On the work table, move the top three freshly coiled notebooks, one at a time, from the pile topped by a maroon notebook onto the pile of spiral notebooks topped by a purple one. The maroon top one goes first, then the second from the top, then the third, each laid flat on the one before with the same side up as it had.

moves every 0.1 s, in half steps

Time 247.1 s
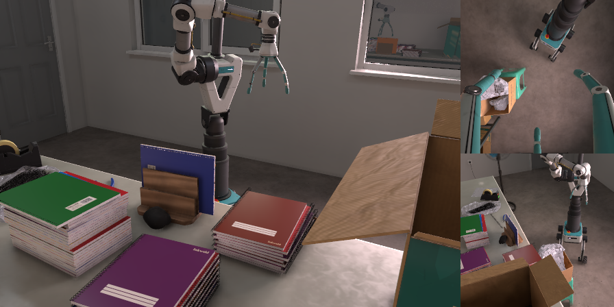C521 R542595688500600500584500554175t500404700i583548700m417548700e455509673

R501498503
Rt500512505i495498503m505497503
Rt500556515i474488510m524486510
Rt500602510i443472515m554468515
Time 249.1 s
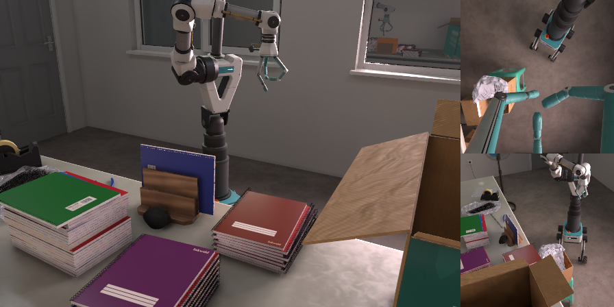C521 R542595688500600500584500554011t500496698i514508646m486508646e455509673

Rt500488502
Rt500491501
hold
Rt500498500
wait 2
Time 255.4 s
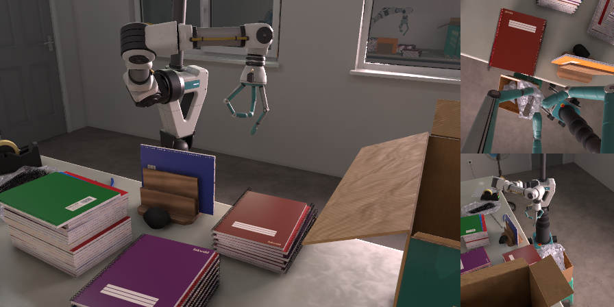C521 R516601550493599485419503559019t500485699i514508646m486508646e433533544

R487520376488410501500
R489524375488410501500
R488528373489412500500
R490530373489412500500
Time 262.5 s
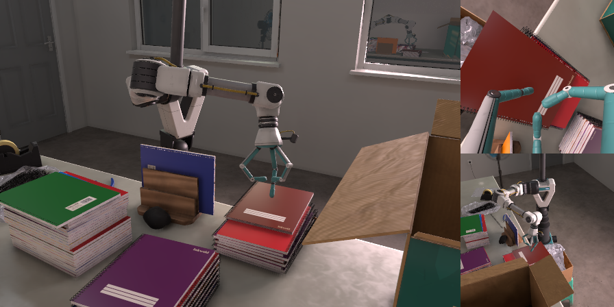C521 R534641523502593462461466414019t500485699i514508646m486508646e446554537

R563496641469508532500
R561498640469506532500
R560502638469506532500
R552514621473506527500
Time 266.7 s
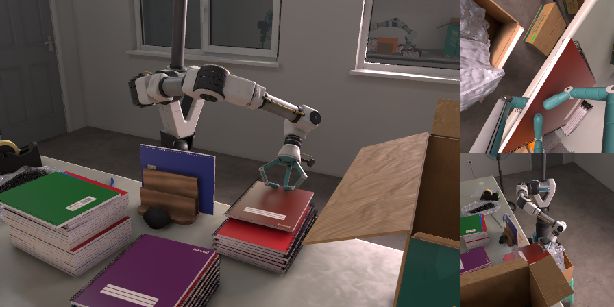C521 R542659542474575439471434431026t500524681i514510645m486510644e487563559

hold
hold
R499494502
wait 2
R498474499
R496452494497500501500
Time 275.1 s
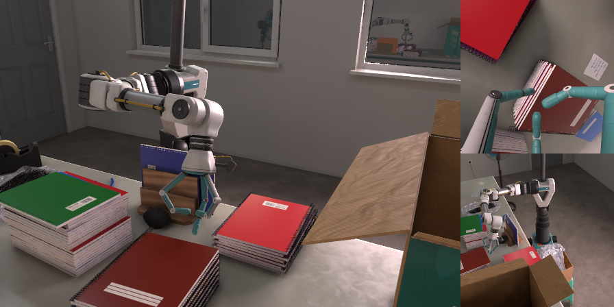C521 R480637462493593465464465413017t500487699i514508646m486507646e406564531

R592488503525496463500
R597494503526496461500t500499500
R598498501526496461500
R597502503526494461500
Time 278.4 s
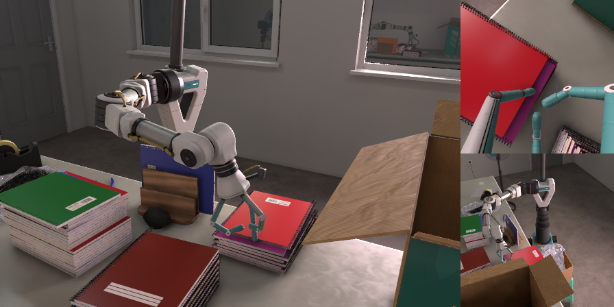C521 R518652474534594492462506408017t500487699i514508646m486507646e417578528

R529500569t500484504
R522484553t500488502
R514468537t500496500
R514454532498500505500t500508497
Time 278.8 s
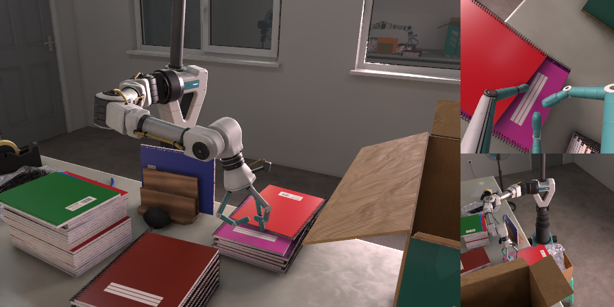C521 R522650483534594493462507408027t500472702i514508646m486507646e416577528

R517448540492502508500t500512497
R530460570486504516500t500509498
R543474597479506523500
R554484622474506530500e584442513
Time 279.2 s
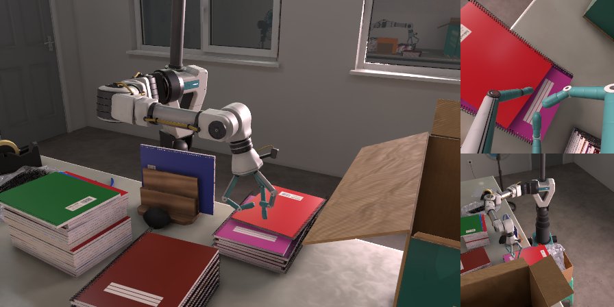C521 R525644492528595486460498408019t500484699i514508646m486507646e420571529

R560490633469506532500e607436521
R562490638469506532500e624434530
R561492640469508532500e644446541
R564494639469508532500e658456554
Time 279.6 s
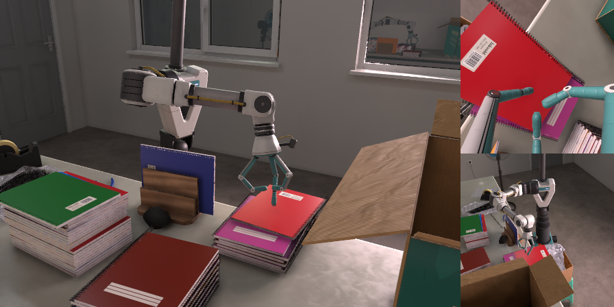C521 R534643512510595470460476412019t500485699i514508646m486507646e439560533

R564494639468508534500e666466569
R564498639468508534500e675476585
R564496639469508532500e674482602
R562500638469508532500
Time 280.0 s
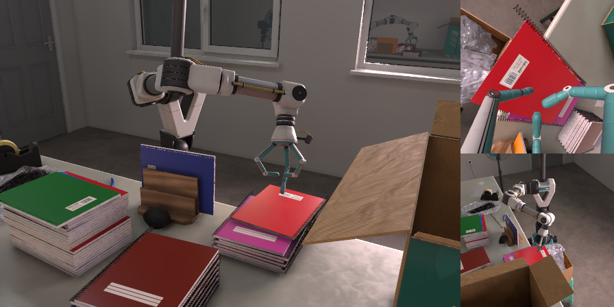C521 R543642533491588453462454420019t500485699i514508646m486507646e466555546

R558504632471506531500
R550520616475506526500
R539538589480504522500
R522564555485502513500
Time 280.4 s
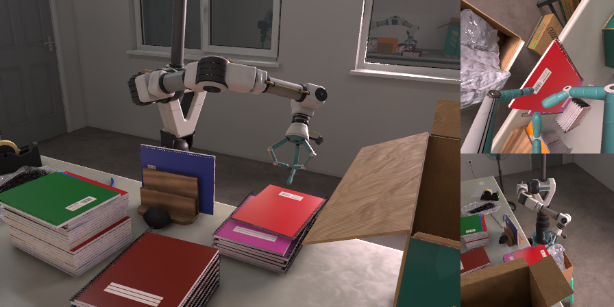C521 R551644551476578442468437429019t500485699i514508646m486507646e489558564

R509586528
R501588507497500503500
R498574499
R498546499
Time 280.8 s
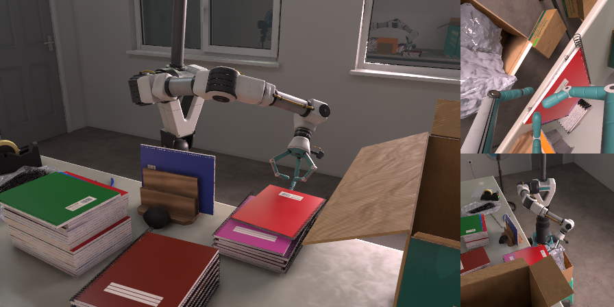C521 R552657554473575439470433432019t500485699i514508646m486507646e495567568

hold
hold
hold
hold
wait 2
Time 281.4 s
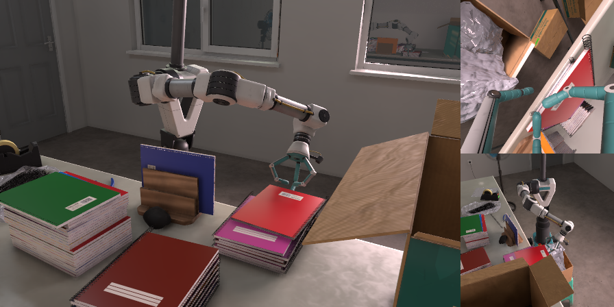C521 R552660554473575439470433432019t500485699i514508646m486507646e496568568

R519498497498508499500
R536500492498514499500
R547500488498520499500
R545500482499520502500
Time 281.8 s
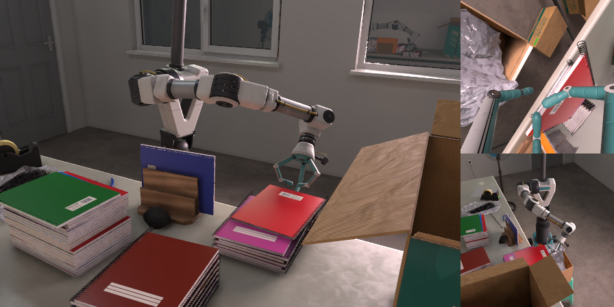C521 R556661553470574440466433434019t500485699i514508646m486507646e499572572

R523498473
R500498461498508499500
R478496447
R466496439
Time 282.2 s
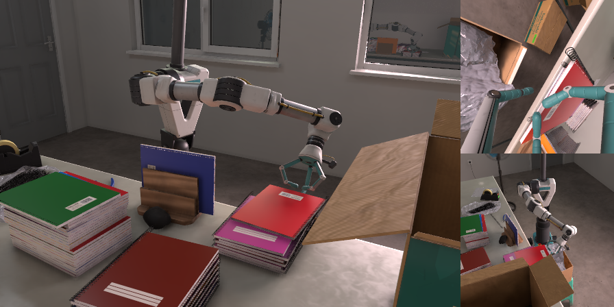C521 R558661547465574442462433437019t500485699i514508646m486507646e500575574

R463498440
R468498449
R478496466
hold
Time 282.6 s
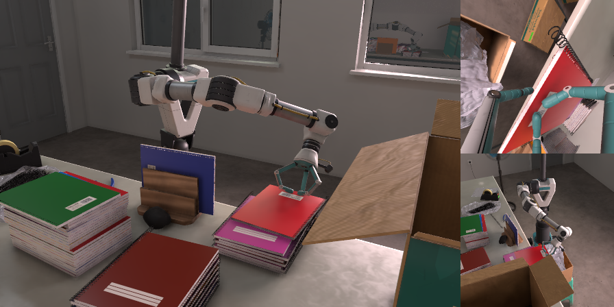C521 R552661538466574442462433437019t500485699i514508646m486507646e495573567

hold
hold
hold
hold
Rt500512499
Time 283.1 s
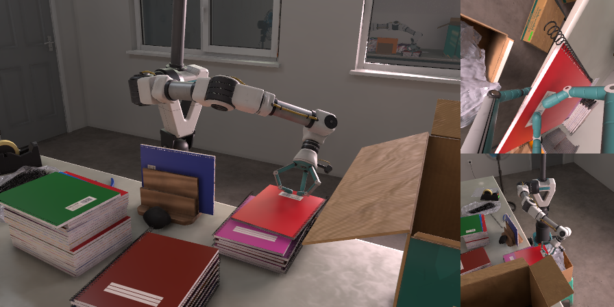C521 R552661537466574442462433437018t500485699i514508646m486507646e495572566

Rt500519493
Rt500519493
Rt500519491
Rt500518490
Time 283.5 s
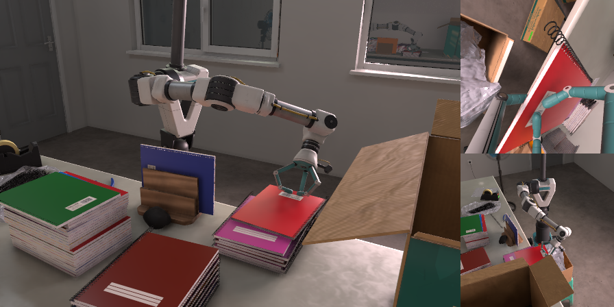C521 R552661537466574442462433437016t500511690i514508646m486507646e495572566

Rt500517490
Rt500517489
Rt500516488
Rt500516488
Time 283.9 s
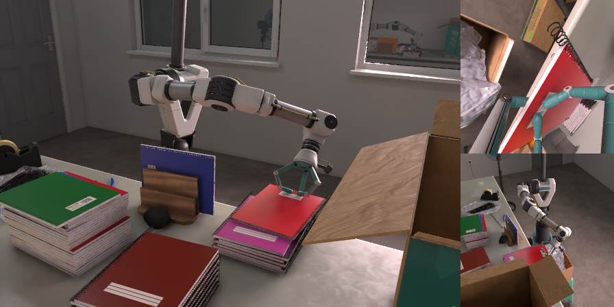C521 R552661537466574442462433437024t500522683i514509645m486509645e495573566

R499496502500500500500t500516488
Rt500514489
hold
R498496504t500513490
hold
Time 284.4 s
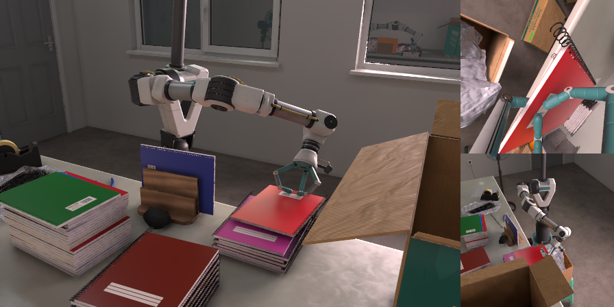C521 R552661537466575443462433436026t500524682i514510644m486510645e495572566

R497484501
R496462498
R493436495
R491420492
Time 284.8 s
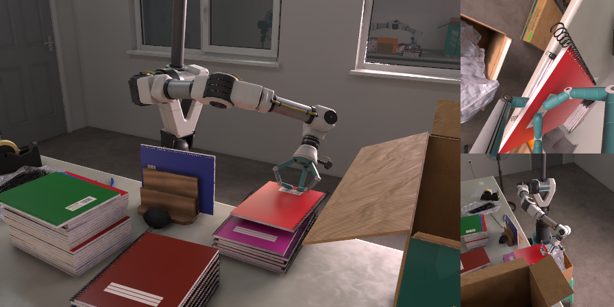C521 R552655536466575443462433436025t500524682i513509644m487509644e493570565

R486412483
R478416471497498503500
R464432452
R449454427
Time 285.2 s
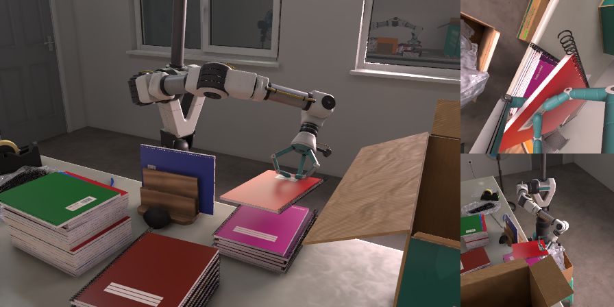C521 R548643530466574442462433436025t500524682i513510643m487509644e489561562

R432474405499496502500
R422486389499496502500
R418492383499496502500
R416494382499496502500
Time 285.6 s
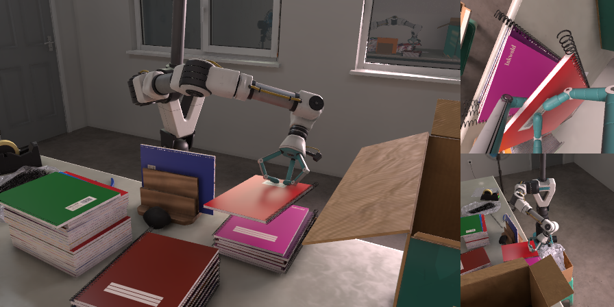C521 R536641512467574441464433435025t500524682i513510643m487509644e476558551

R413496384499494502500
R409496388e411492448
R403494392497494501500e405488452
R400496395497494501500
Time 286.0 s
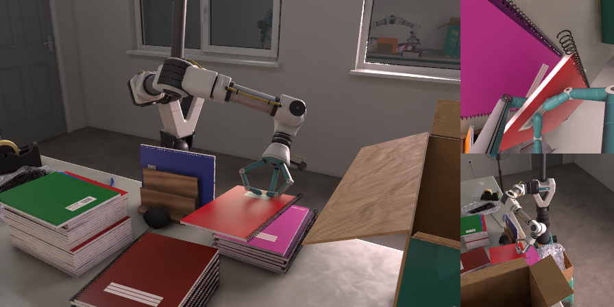C521 R521641493469574440466433434025t500524682i513510643m487509644e461556542

R395496401497492501500e388508451
R388498407499492502500e384520451
R380498415499492502500e379516458
R375500421499492502500e371520465
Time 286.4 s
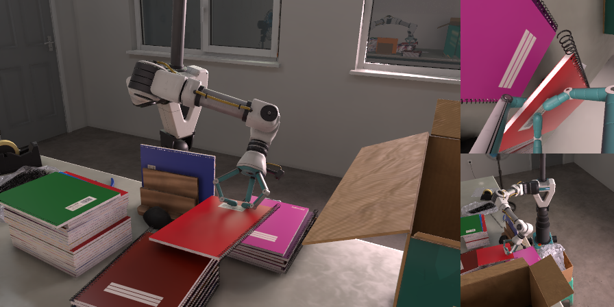C521 R503642477472574439469433432024t500524682i513510643m487508644e442557535

R374498429497492501500e366524472
R373500436497492501500
R385502443497492501500
R406500455
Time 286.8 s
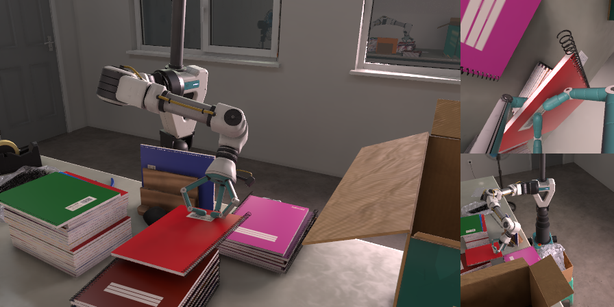C521 R483643466475574438472433431025t500524682i513510643m487509644e421560531

R436496472497496501500
R464496487
hold
hold
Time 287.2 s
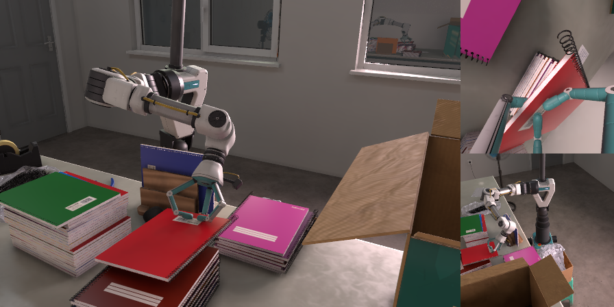C521 R477643463476574437473433431025t500524682i513510643m487509644e412561531

hold
R500494504499500502500
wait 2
R504502502498496504500
R505510498499490506500
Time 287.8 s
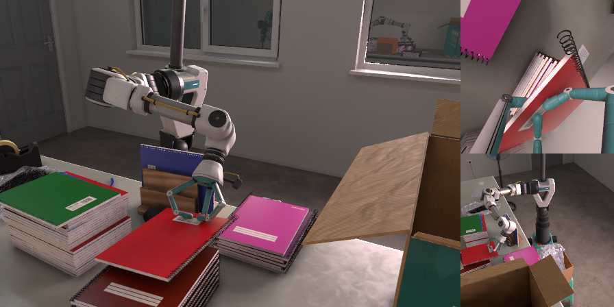C521 R477643463476574437474433431025t500524682i513510643m487509644e413561531

R508518497500486509500
R508522497502486510500e505520493
R508520497500486509500e501526494
R508518497501488507500e501530494
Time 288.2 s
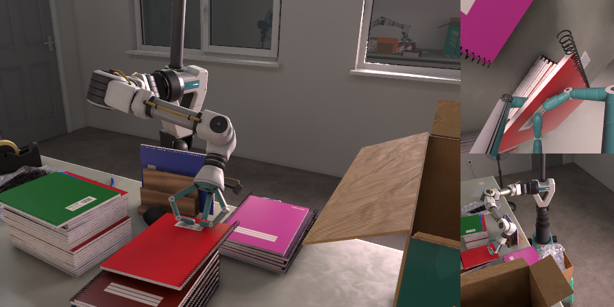C521 R479647462477574436482433428025t500524682i513510643m487509644e414563530

Re500522496
hold
R501498503
R499496502497498501500
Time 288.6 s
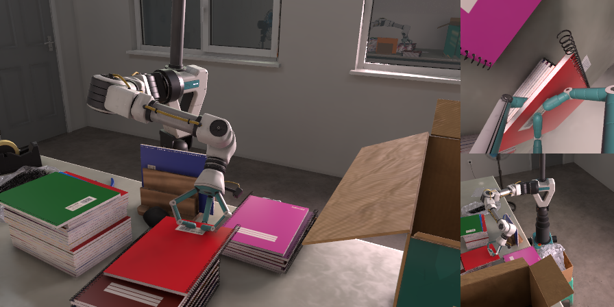C521 R479649461478574436486433427025t500524682i513510643m487509644e413566530

hold
hold
R500494504
Rt500482510
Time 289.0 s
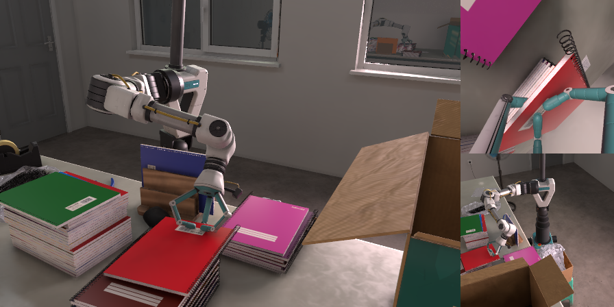C521 R479649461478574436487433427025t500524682i513510643m487509644e413566530

hold
Rt500482510
R500498504500500500500t500481508
Rt500481507
